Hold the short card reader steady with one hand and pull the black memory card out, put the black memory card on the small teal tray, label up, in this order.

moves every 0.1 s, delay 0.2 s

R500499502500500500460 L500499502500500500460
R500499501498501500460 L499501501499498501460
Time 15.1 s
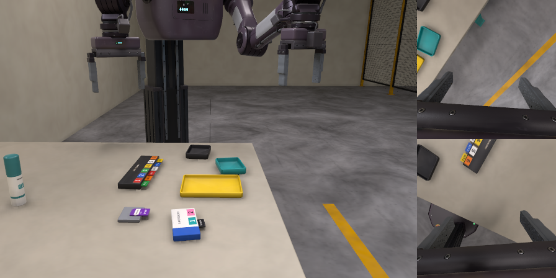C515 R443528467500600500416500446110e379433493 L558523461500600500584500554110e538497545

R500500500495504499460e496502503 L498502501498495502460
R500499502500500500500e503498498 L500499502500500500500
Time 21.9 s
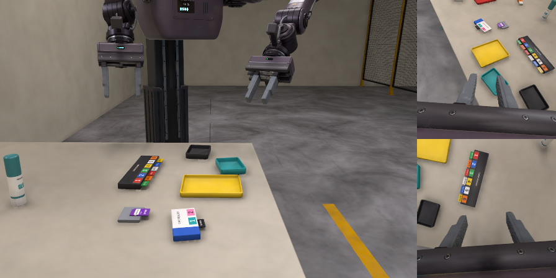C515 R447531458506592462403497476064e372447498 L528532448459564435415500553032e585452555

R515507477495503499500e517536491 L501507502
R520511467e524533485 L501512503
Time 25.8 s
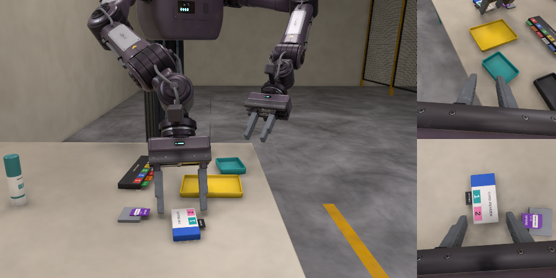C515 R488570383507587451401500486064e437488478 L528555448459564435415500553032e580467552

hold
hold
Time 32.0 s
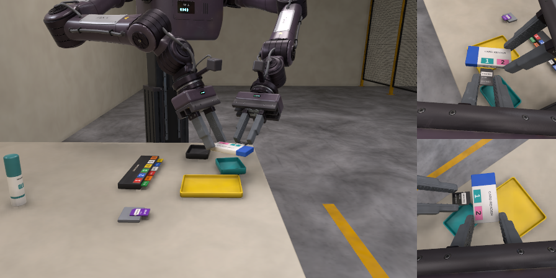C515 R505553429543587474447501415041e408487481 L520552434460564434415501552023e569469543

hold
R498500494500504500500 L498500505500496500500
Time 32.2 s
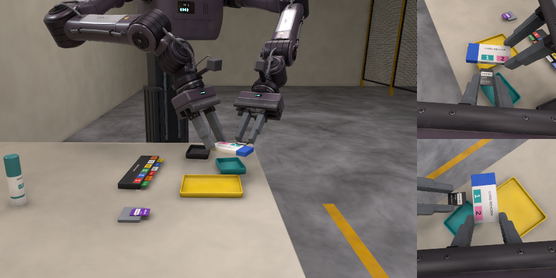C515 R505553429543587474447501415041e408487481 L521552436460564435415501552023e570468544

R495500485499508500500 L496500509499491500500
R490501473499515500500e509498496 L492501515499485501500
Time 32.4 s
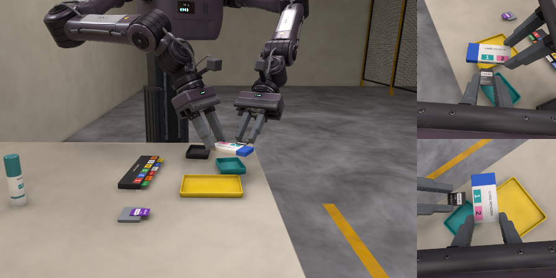C515 R505553429543587474447501415041e408487481 L521552436460564435415501552023e570468544

R486502462500522500500 L489502520500479501500
R484503455500526500500 L487503524500474500500
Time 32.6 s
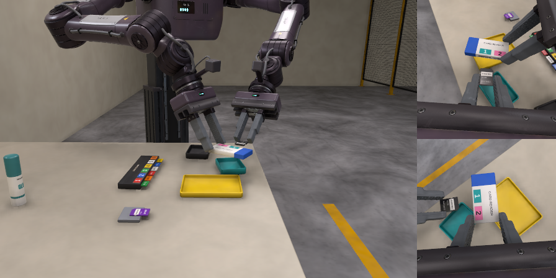C515 R504553425541587471442500418041e409488481 L520553437465564432412501547023e571469545

R483504452499527500500 L486503526500473500500
R482504451499528500500 L487503525499474500500
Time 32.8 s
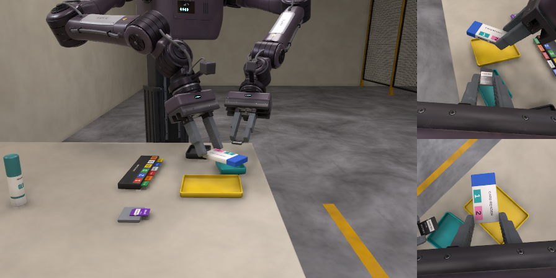C515 R501554416536587465429501429041e411487480 L517553442475564427405500532023e573470547

R482504452499528500500 L489504523499476500500
R483510456499526500500 L492507517500483500500
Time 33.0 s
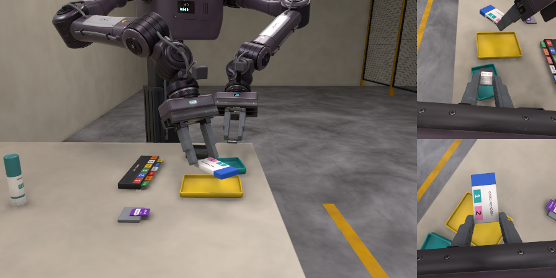C515 R497556405528587459416501445041e416488479 L514554447491564424401500512023e572474547

R485517462499523501500 L497509509500491500500
R491522478499514501500 L499506504
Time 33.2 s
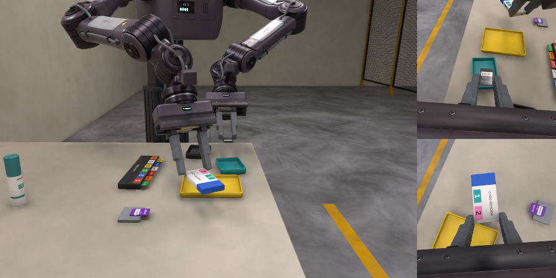C515 R493557394518587454407501464041e423487478 L512555452505563423400500493023e569479547

R497523495
R499517502
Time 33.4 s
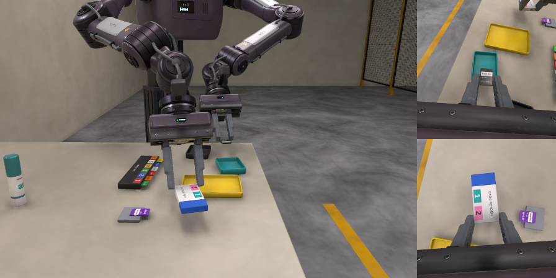C515 R489561385509587451402500482041e432487477 L511557454511564424401500486023e567481547

R499510503
R499504502
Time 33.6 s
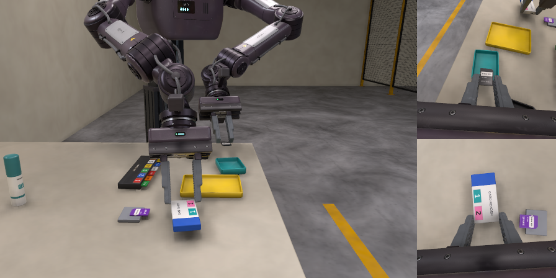C515 R489567383507587451401500486041e436487477 L511558454511564424401500485023e567482547

hold
hold
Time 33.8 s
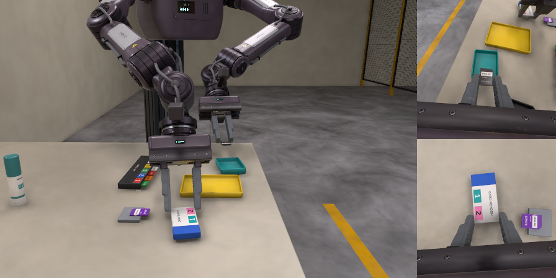C515 R488569383507586450401500486041e437488478 L511558454511564424401500485023e567482547

hold
hold
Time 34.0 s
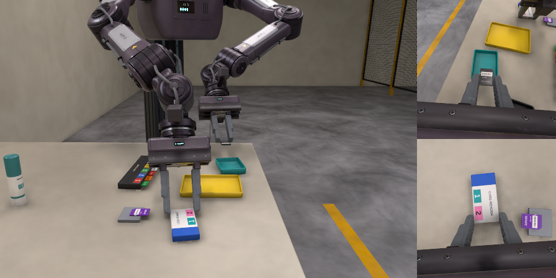C515 R488570383507586450401500486041e438488478 L511558454511564424401500485023e567482547

hold
R500499503 L501500501
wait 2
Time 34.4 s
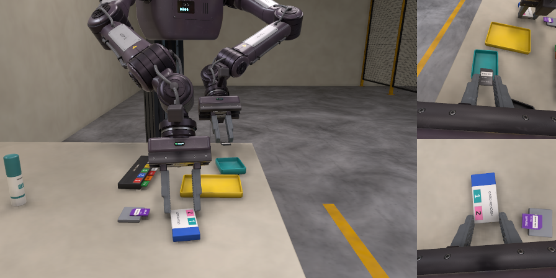C515 R488570383507586450401500486041e438488478 L511558454511564424401500485023e567482547

L500499501
hold
R500499502500500500517 L501499498
L502500493
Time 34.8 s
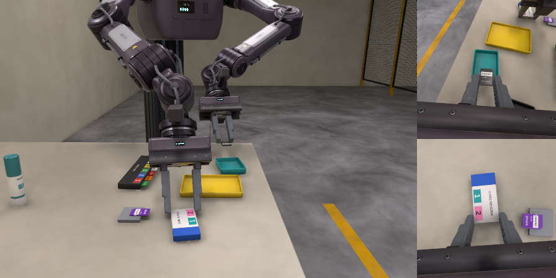C515 R488570383507586450401500486041e438488478 L511558454511564424401500485023e567482547

R500496502 L503503485500499499500
R500490502 L504505475
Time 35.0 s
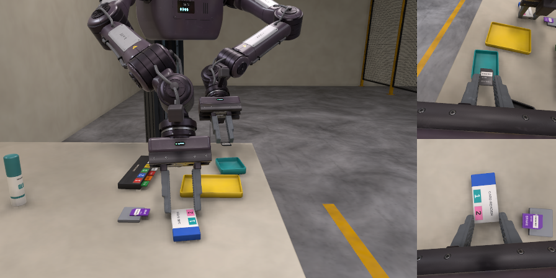C515 R488570383507586450401500486041e438488478 L511558454511564424401500485023e566482547

R499479502 L505508475
R499467502 L503513485
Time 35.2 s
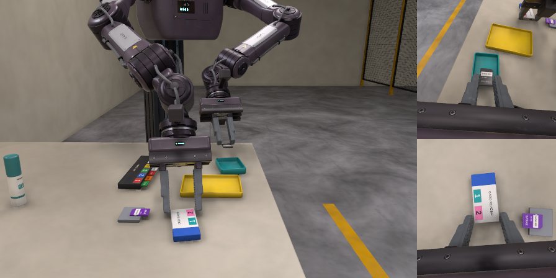C515 R489569383507586450401500486052e437488478 L512559450512564424401500485023e564482546

R500460502e493488493 L502515496
R501458502e496486492 L501513501
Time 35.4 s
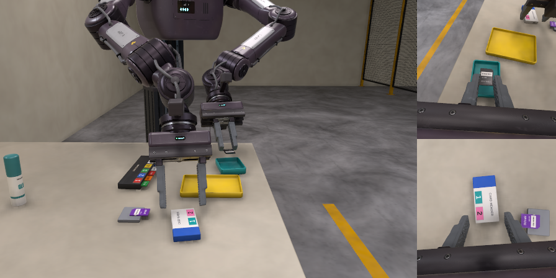C515 R489566383507586450401500486058e435488477 L513561444512564424401501485023e560483544

R500465502 L501510502
R500476502 L500508501
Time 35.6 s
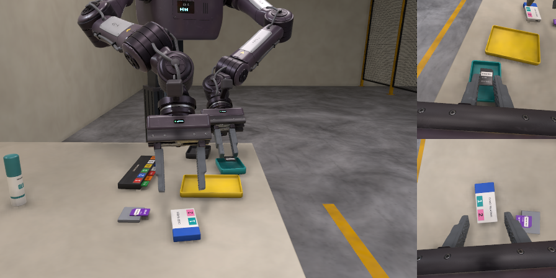C515 R488557383507586450401500486058e432486476 L513565442513564424401501484023e558484543

R500487502 L500505501
R500494501
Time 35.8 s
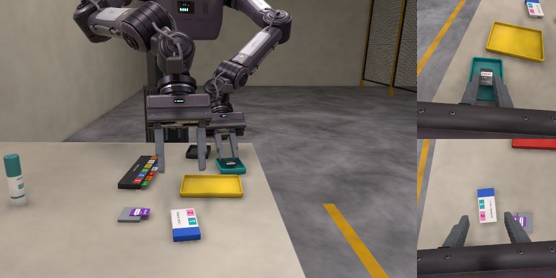C515 R489549383507586450401500486058e430483475 L513567442512564424401501485023e557485543

hold
hold
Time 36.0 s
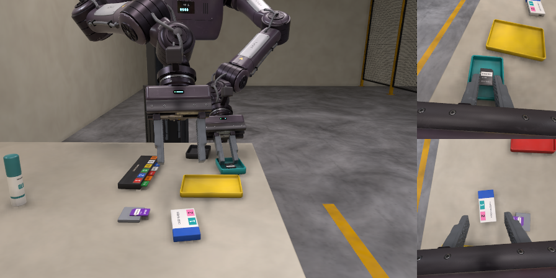C515 R488546383507586450401500486058e429483475 L513569442512563424401501484023e556486543

hold
hold
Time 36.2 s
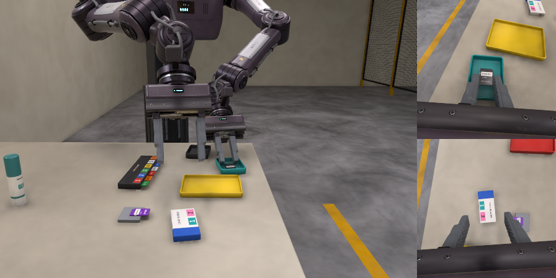C515 R488546383507586450401500486058e430482475 L513569442512564424401501485023e556486543

R500499503
hold
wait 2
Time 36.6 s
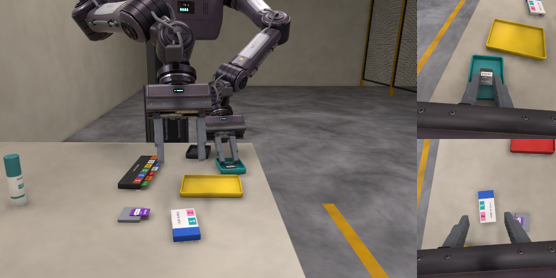C515 R489546383507586450401500486058e430483475 L513569442512564424401501485023e556486543

L500499501500500500510
L500499501500500500507
hold
L500499502
hold
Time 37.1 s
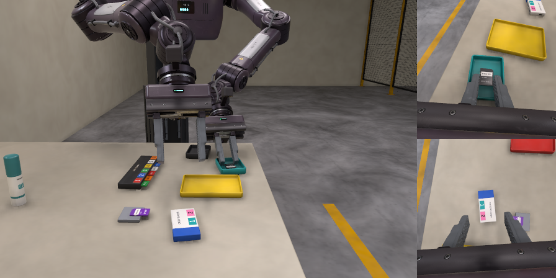C515 R488546383507586450401500486058e429483475 L513569442512564424401501485023e556486543

hold
L501496501
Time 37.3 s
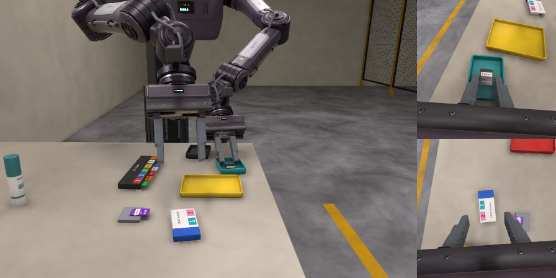C515 R488546383507586450401500486058e429483475 L513569442512564424401501485030e556486543

L501490501
L500479501
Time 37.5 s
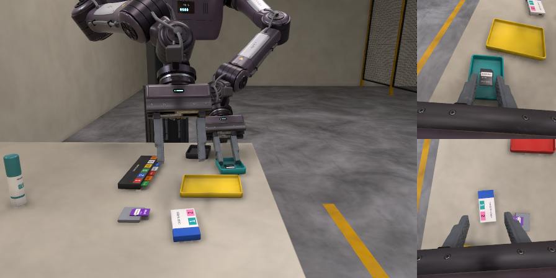C515 R488546383507586450401500486058e429483475 L513569442512564424401501485030e556486543

L500468501
L500461501500500500530
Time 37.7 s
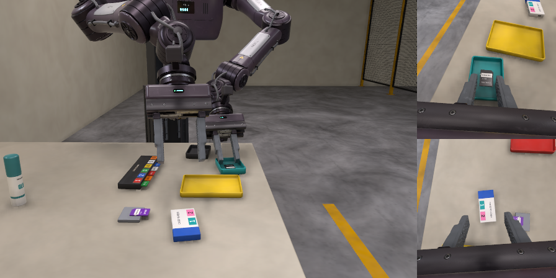C515 R488546383507586450401500486058e429483475 L513567442512564424401501485030e557485543

L501458502
L501462501
